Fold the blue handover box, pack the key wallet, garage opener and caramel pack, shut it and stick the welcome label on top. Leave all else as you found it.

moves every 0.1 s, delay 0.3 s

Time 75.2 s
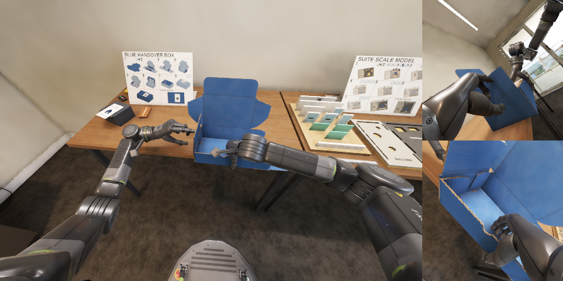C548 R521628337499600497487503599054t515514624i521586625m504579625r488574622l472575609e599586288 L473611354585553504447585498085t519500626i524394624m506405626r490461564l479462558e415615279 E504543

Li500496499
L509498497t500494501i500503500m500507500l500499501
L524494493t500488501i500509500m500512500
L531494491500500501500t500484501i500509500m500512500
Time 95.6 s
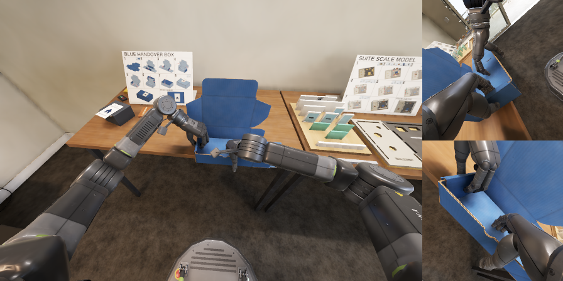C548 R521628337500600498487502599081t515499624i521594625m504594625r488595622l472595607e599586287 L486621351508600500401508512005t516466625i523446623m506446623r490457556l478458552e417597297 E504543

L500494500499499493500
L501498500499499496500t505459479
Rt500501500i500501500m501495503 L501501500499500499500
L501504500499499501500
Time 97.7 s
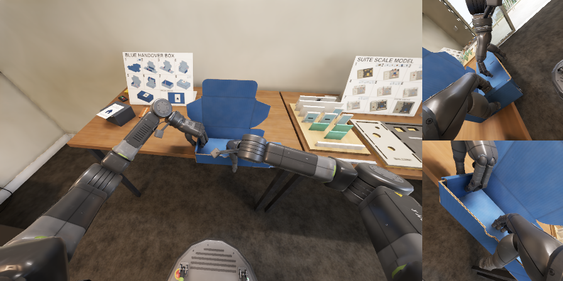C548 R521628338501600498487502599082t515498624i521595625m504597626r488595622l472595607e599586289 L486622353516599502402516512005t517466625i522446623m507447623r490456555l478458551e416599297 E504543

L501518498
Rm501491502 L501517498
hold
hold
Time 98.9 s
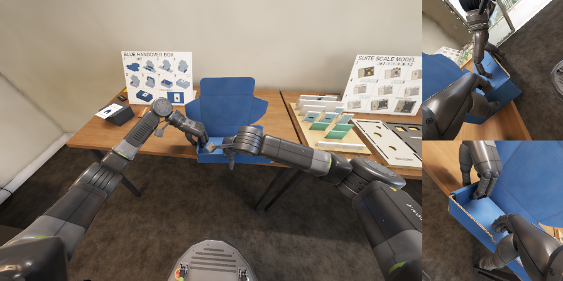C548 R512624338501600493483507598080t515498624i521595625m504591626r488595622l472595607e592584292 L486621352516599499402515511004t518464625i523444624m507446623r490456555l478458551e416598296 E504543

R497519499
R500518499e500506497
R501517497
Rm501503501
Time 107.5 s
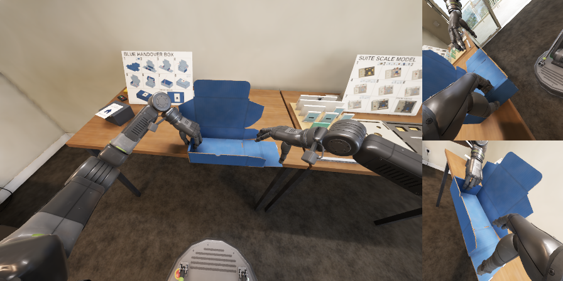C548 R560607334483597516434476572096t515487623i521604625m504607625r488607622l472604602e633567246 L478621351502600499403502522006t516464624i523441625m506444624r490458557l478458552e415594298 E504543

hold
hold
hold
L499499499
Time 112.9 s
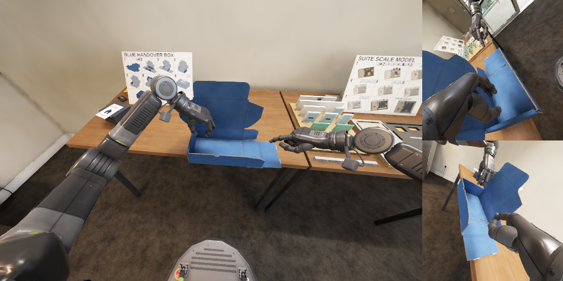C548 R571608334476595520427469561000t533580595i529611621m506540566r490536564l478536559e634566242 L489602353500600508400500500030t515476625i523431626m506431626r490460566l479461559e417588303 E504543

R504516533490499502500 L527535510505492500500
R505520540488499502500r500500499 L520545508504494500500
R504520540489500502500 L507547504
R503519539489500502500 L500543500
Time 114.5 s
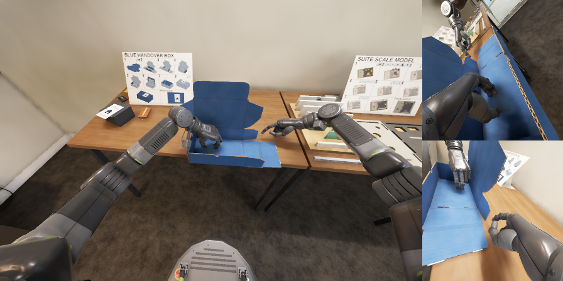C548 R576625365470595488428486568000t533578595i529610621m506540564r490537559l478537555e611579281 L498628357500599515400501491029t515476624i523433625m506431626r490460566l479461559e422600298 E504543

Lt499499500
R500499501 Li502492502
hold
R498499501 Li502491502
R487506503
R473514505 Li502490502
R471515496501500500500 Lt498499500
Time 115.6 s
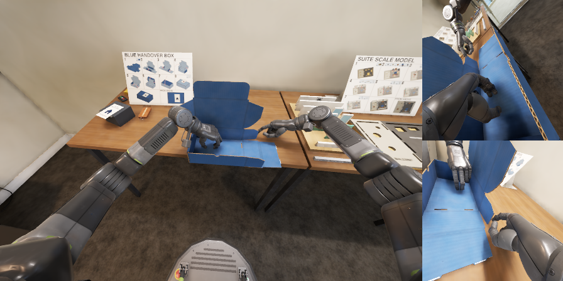C548 R567630365470595488428485567000t533578595i529610621m506540564r490537559l478537555e611582279 L498628357500599515400502491029t516475624i524432625m506431626r490460566l479461559e422600297 E504543

R483503473506501504500
R478504477508503504500i501499501
R475503481509505502500 Li502488503
R471503486510507500500 Lt497500500
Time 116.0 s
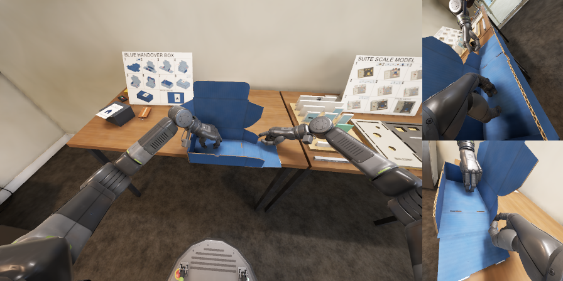C548 R563630354467594495429479568000t533578595i528611621m506540564r490537559l478537555e619584268 L498628357500599515400502491029t515475624i524432625m506431626r490460566l479461559e422600298 E504543

R469502490510509498500
R470502495509509497500i502500500e504492500 Lt500501500i502486502
R472500499508509496500 Lt502501500
R473499503507509495500 Li503485502
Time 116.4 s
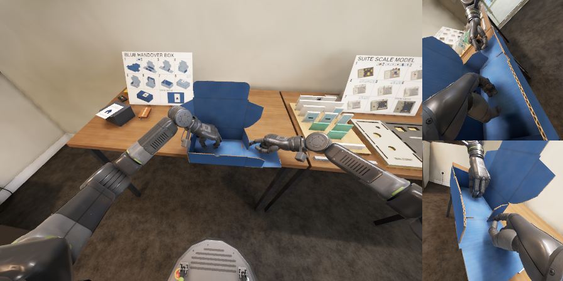C548 R553632348466594510435469570000t533578595i528610622m506540564r490537559l478537555e623584261 L498628357501599515400502491028t513475624i523433625m506431626r490460566l479461559e422600298 E504543

R472498509506509493500i501501499
R474498516505510490500 Li503485502
R477497523503510490500 Lt501500500
R482496523501508491500i500502499 Li503484502
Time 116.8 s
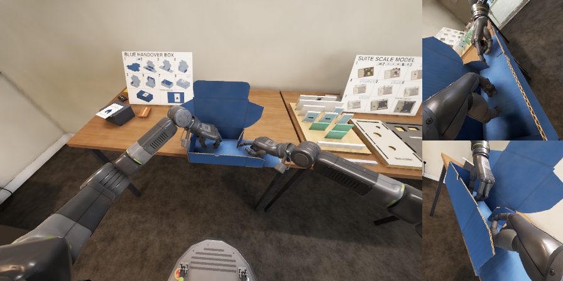C548 R542631347474594523442465574000t533578595i530609622m506540564r490537559l478537555e621586263 L498628357501599515400503491029t514476624i523433625m506431626r490460566l479461559e422600298 E504543

R493492512500504496500
R501485499501500500500i499502499
R506469494
R507456495500497501500
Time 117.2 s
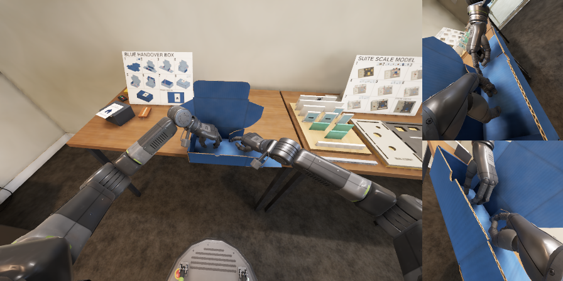C548 R534630355488595529447470579000t533578595i530609621m506540564r490537559l478537555e613592271 L498628357501599515400503491029t515475624i524432625m506431626r490460566l479461559e422600297 E504543

R519463494500491503500i499501500 Li502484502
R532478489500484504500i499500500 Li502484501
R541488487501482505500i500499501e528477468
R542490487502482506500e520492467
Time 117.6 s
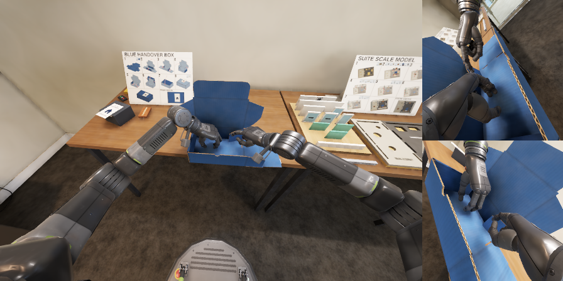C548 R538616352485595529443468576000t533578595i529611621m506540564r490537559l478537555e618585269 L498628357501599515400503491029t515475624i524431625m506431626r490460566l479461559e422600297 E504543

R541492487502482506500e512505470
R535493489501484505500e506510477 Lt500501501i502485502
R520496494501490504500 Lt500502501
hold
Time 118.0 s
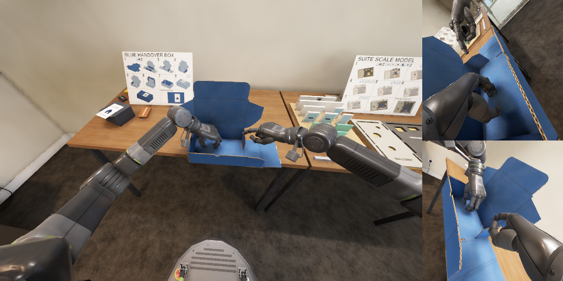C548 R551612347473593526431463561000t533578595i529610621m506540564r490537559l478537555e627580257 L497628357501599515400502491029t515475624i524430625m506431626r490460566l479461559e422600298 E504543

R500501501499499500500
Li503485503
hold
hold
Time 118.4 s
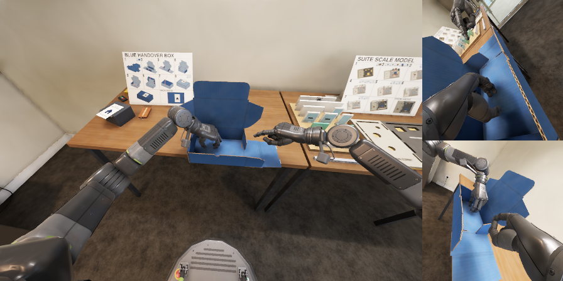C548 R558610345466591524425459552000t533578595i529610622m506540564r490537559l478537555e627582254 L497628357500599515400501491029t515475624i523430625m506431626r490460566l479461559e422600298 E504543

Lt500502500
R500501501 Li503483502
R500502502
hold
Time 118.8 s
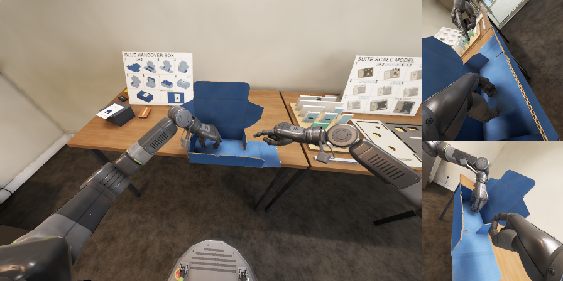C548 R558610345467591523425459552000t533578595i529610622m506540564r490537559l478537555e627582254 L498628357501599515400502491030t515476625i524432626m506431626r490460566l479461559e422600298 E504543

Lt501501500
R500500501 Li503482502
Lt501500500
R501500500501500500500
R513501486507495499500
R527502468515488497500 Li503482501
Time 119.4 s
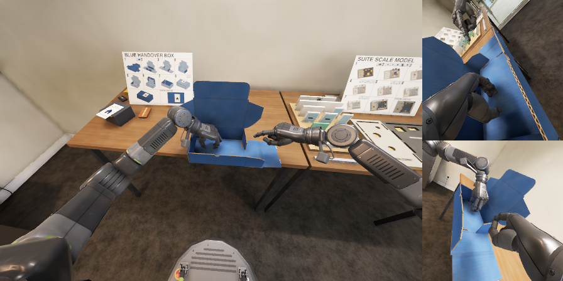C548 R558611345467591523425459552000t533578595i529610622m506540564r490537559l478537555e627582254 L498628357501599515400502491031t515477625i524432626m506431626r490460566l479461559e422600298 E504543

R521506452519487493500 Lt500499500
R501512445518491490500
R489524456512495491500
R490536475507497494500
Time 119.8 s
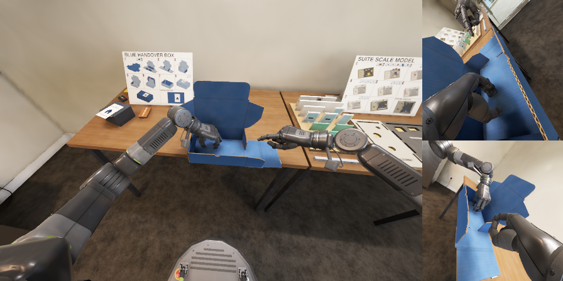C548 R565612334467588535418455536000t533578595i529610622m506540564r490537559l478537555e632578241 L497628357501599515400502491031t515476624i524431625m506431626r490460566l479461559e421600298 E504543

R496544495
R500546506500499500500e492528504
R503533518497500502500
R505516527494499504500
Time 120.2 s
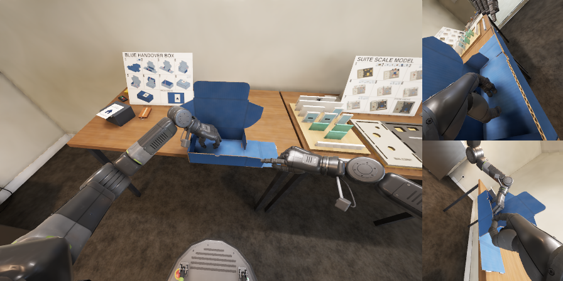C548 R563622322473586544413459527000t533578595i529610622m506540564r490537559l478537555e634576232 L497628358501599515400502491030t515476624i524430625m506431626r490460566l479461559e422600298 E504543

R502503532491499505500
R496500534489498505500
R489499533487497505500
R484499531485497504500
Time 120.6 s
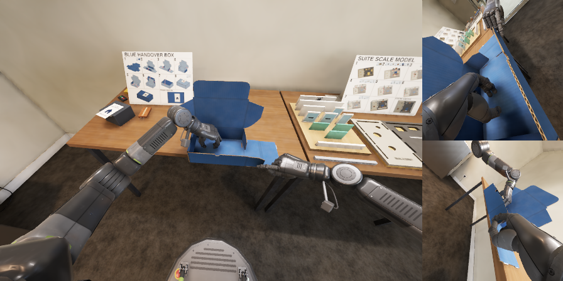C548 R563633331469587538414457528000t533578595i530610622m506540564r490537559l478537555e629587239 L497628357501599515400502491030t515476624i524430625m506431626r490460566l479461559e421600298 E504543

R478499526483496502500 Li503484502
R473498521482495501500i498501499
R469497514482494498500e479496542
R468495508484494494500
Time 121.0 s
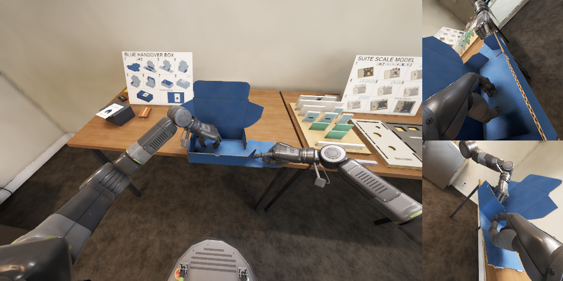C548 R559632340463590522416457532000t533578595i529609622m506540564r490537559l478537555e621593255 L497628357501599515400502491030t515476624i524430625m506431626r490460566l479461559e421600298 E504543

R468494500484493491500
R469494494484491489500
R471493490484487486500i501501500
R475491488484483483500 Li502484503
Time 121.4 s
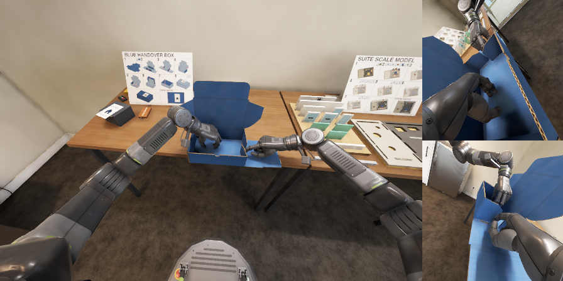C548 R545631344467594493410471533000t533578595i527609621m506540564r490537559l478537555e613591271 L497628357501599515400502491030t515476624i524430625m506431626r490460566l479461559e422600298 E504543

R487491493490490490500 Lt499499500
R499491500499500500500i501501500
R506477503503505505500
R507458502503503504500i502501500 Li502484501
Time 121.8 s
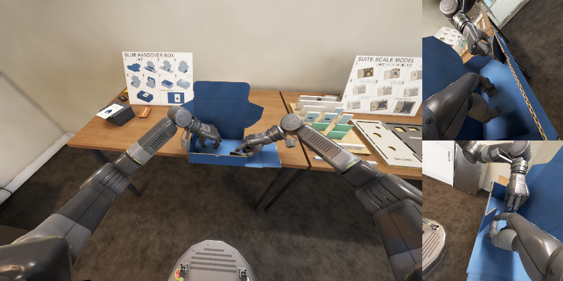C548 R537628339487595472402493521000t533578595i528610621m506540564r490537559l478537555e604586284 L498628357501599515400502491030t515476625i524431626m506431626r490460566l479461559e422600298 E504543

R522459494506505507500e528486479 Lt500501500
R543476485511509513500e546494450
R561491477515513518500i500499500 Li502483501
R564498475516514519500i499499500
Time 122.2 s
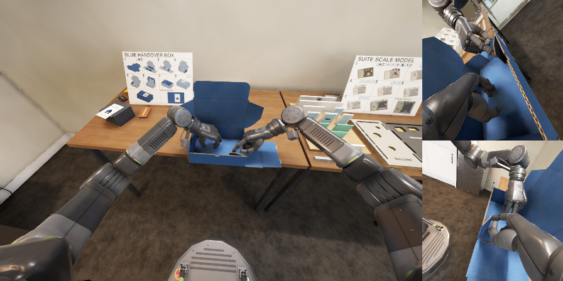C548 R538617339482595475404488524000t533578595i529611621m506540564r490537559l478537555e610582281 L497628357501599515400503491029t515475624i523432626m506431626r490460566l479461559e422600297 E504543

R554507476516515519500e536493424 Li502483501
R539517478516515518500e525491432
R527524480515515517500 Lt501499500i503482501
R518529482514514515500
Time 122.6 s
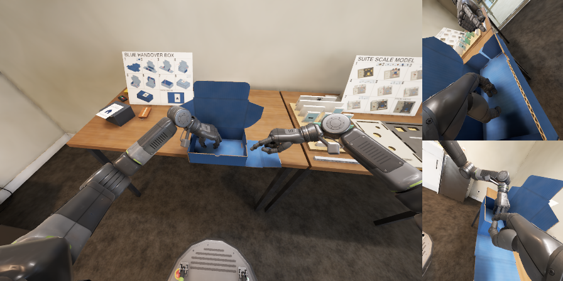C548 R561613330455589503417457536000t533578595i529610621m506540564r490537559l478537555e628581251 L497628357501599515400503491030t514476624i523432625m506431626r490460566l479461559e421600298 E504543

R513532483513513513500
R508533484512513513500e490529463 Lt501500500
R507541483514515515500e473556456
R508553482517518518500e451578450 Li503484502
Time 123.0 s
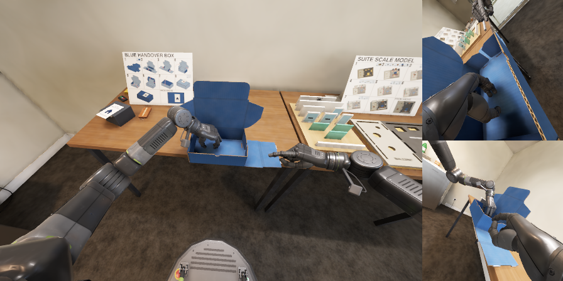C548 R569621324441577527434436539000t533578595i529610621m506540564r490537559l478537555e632582232 L497628357501599515400502491030t514475624i523430625m506431626r490460566l479461559e422600298 E504543

R503563488515517515500e434584463 Lt501501500
R494564500510513510500e428574486
R489546506504507505500e446549502
R492522505501502502500 Lt502501500
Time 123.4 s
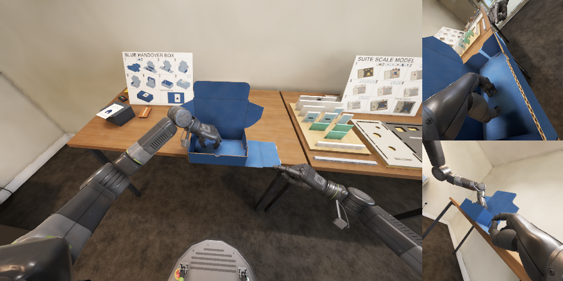C548 R572637318436555554458416535000t533578595i529610621m506540564r490537559l478537555e616607215 L497628357501599515400502491030t515475624i524430625m506431626r490460566l479461559e421600298 E504543

hold
hold
Lt501501501
R499500506499502500500 Li502486502
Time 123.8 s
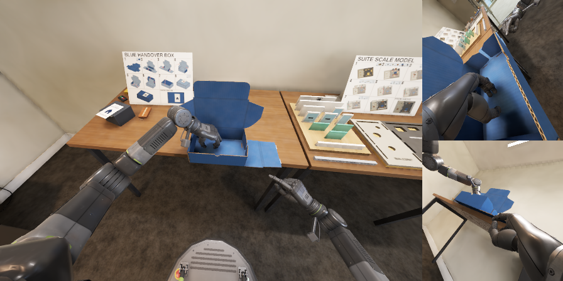C548 R570652319438546563467411533000t533578595i529610621m506540564r490537559l478537555e602620215 L497628357501599515400502491030t515476624i524430625m506431626r490460566l479461559e422600298 E504543

R499500518500507500500e484511503 Lt501496500i500497501m500502499r500500499
R499496526500510500500e476516504 Lt501493499i500502500m500504499r500500497l500500497
R501486522499508500500e481512500 Lt501494499m500503499l501500497
R502475513499505499500e492504496 Lt501495499m500501500r500500497
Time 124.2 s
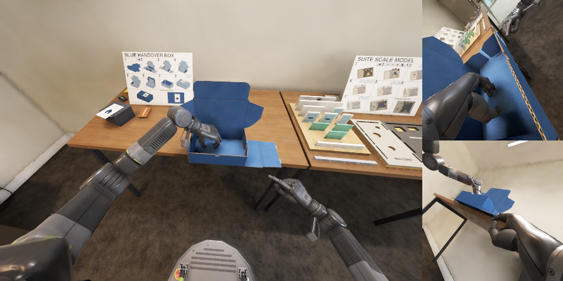C548 R569652321439547564467412534000t533578595i529610621m506540564r490537559l478537555e600622216 L497628357501599515400502491030t515475624i524430625m506431626r490460566l479461559e422600298 E504543

R501469507499501499500e502498494 Lt501496499m500499500r500500497l500499498
R499467507499497500500e512493501 Lm500498500r500499498
R498467513500491500500 Lt501497500i501499501
R496469518501486501500 Lt501496500r500499500l500500501
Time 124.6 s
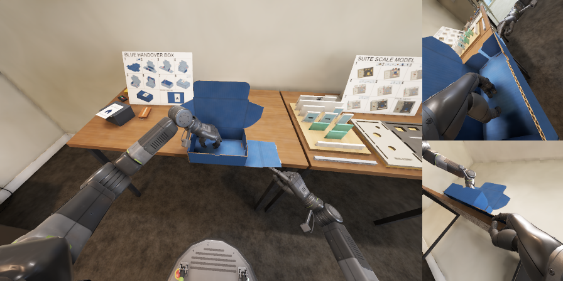C548 R570644328445548569470412537000t533578595i529610621m506540564r490537559l478537555e595624215 L498628357500599515400501491028t514476624i523432624m506434625r490460563l479461556e422600298 E504543

R494469520501483501500 Lt501494499i500500501m500501500
R490471519500482501500 Lr500500499l501500500
R487471518500482500500 Lt501495499
R484472518499483499500i500503499 Lt501498500i501498501m500499500
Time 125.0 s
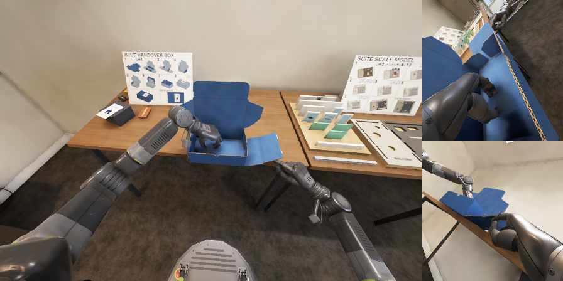C548 R568631333434547559465412531000t533578595i529608622m506540564r490537559l478537555e603620225 L498628357500599515400501491029t514476624i523433624m506432625r490459562l478460556e422600298 E504543

R480473517499485498500e509486538
R478476516498487498500i500504499 Lt501500500i501497501r500500501l500500501
R475478515498488497500i500503499 Lr500500502
R473481515499487497500 Lt501501500l500501502
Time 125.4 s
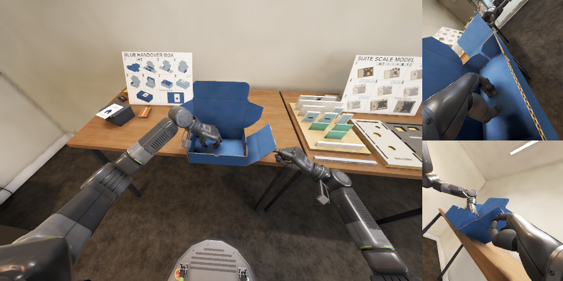C548 R562620339423548542458412522000t533578595i529609622m506540564r490537559l478537555e607615241 L498628357500599515400502491025t514473624i523434624m506432625r490459561l479460555e422600298 E504543

R471484516499487497500i500502499
R474488514499489497500 Lt501499500i501498501
R484493509499494498500i500501499 Lt501497500i501499501m500501500r499500499l500500499
Lt501496500m500502500r499499498l500499498
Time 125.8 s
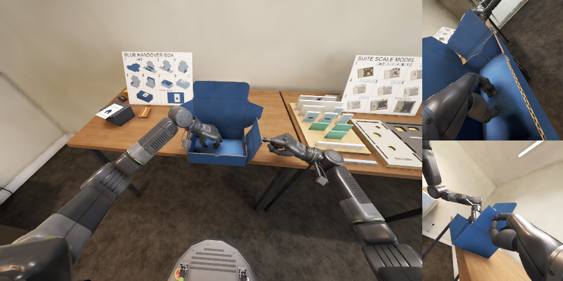C548 R553613344419551529452414516000t533578595i529611621m506540564r490537559l478537555e606611255 L498628357500599515400502491026t514473623i523434624m506432625r491459563l479460557e422600298 E504543

Ri500499500 Li500500501r500500497
Lt501497500r500499497l501499498
Ri500498501 Lt501499500i500499501m500499500
Rt500496505m500499503 Lr500499500l500500499
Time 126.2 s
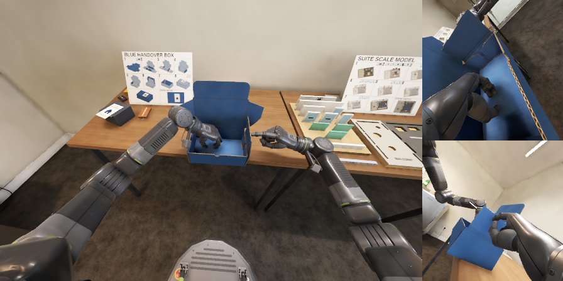C548 R548611346418553522449415514000t533578595i529612620m506540564r490537559l478537555e604610260 L498628357500599515400502491024t515473624i523433624m506434625r490459561l478460556e422600298 E504543

Rt498478520i498497502m499500520r500500501 Lr500500501
Rt491445532i496494504m499519549r500501503l500500501
Rt487429525m500549556l501500502
Rt486435510i497496502m501560540r500502505l501501504
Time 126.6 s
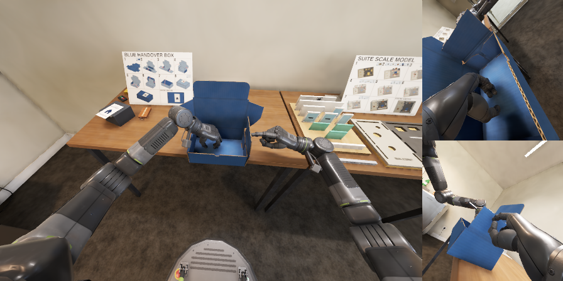C548 R548611346418553522449415514000t533573601i528610621m506538569r490537559l478537555e604610260 L498628357500599515400502491025t514473624i523433624m506433625r490458560l478460554e422600298 E504543

Rt489457497m501545514
Rt494478496i499500500m501526501r500501503
hold
Rr500501502l500501501
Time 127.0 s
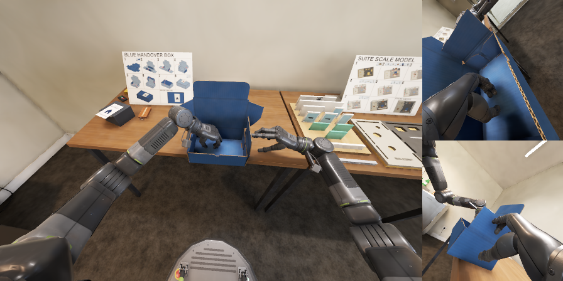C548 R548611346418553522449415514092t517493625i524604625m506597626r490539564l479538559e604610260 L498628357500599515400502491025t514473624i523433624m506433625r490459560l478460554e422600298 E504543

R497500501t499502501i499499501m500499500 Lt501500500l501500501
R484497500500500499500t499507501i500492501m500492500 Li501498501m500499500r500500501
R468494499499500498500t500513501i500488501m500488500e497501501 Lt501501500r500501502l501501502
R466496499499499496500t500513501i500487500m500489500e498500503 Lr500501502
